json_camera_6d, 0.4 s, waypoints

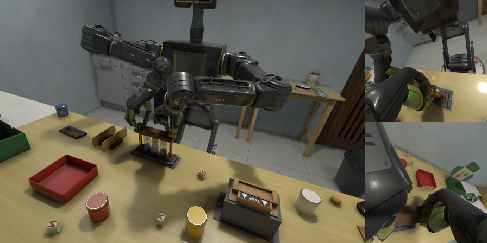R -160 8 665, -7 87 48, -80 24 -55, 18, tips 15 30 124, 24 62 125, 6 63 126, -10 40 63, -21 39 57. L -39 38 621, -6 87 48, 34 47 -81, 19, tips 15 -31 124, 23 -65 125, 7 -65 125, -10 -40 60, -21 -40 55. Base. Camera 466, 7 -88 -48
{"right": {"position": [-0.160, 0.008, 0.665], "rotation": [0.594, 0.429, -0.681, -0.801, 0.237, -0.550], "gripper": 0.018, "thumb": [0.015, 0.030, 0.124], "index": [0.024, 0.062, 0.125], "middle": [0.006, 0.063, 0.126], "ring": [-0.010, 0.040, 0.063], "little": [-0.021, 0.039, 0.057]}, "left": {"position": [-0.039, 0.038, 0.621], "rotation": [0.937, -0.114, 0.331, 0.344, 0.474, -0.811], "gripper": 0.019, "thumb": [0.015, -0.031, 0.124], "index": [0.023, -0.065, 0.125], "middle": [0.007, -0.065, 0.125], "ring": [-0.010, -0.040, 0.060], "little": [-0.021, -0.040, 0.055]}, "base": [0.000, 0.000, 0.000]}

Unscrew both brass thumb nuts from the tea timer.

{"right": {"position": [-0.160, 0.008, 0.665], "rotation": [0.909, 0.257, -0.329, -0.411, 0.418, -0.810], "gripper": 0.003, "thumb": [0.016, 0.044, 0.120], "index": [0.023, 0.055, 0.123], "middle": [0.006, 0.055, 0.122], "ring": [-0.010, 0.041, 0.058], "little": [-0.020, 0.040, 0.054]}, "left": {"position": [-0.039, 0.039, 0.622], "rotation": [0.650, -0.330, 0.685, 0.757, 0.361, -0.544], "gripper": 0.004, "thumb": [0.016, -0.042, 0.120], "index": [0.023, -0.059, 0.124], "middle": [0.006, -0.060, 0.122], "ring": [-0.010, -0.041, 0.057], "little": [-0.021, -0.041, 0.052]}, "base": [0.000, 0.000, 0.000]}
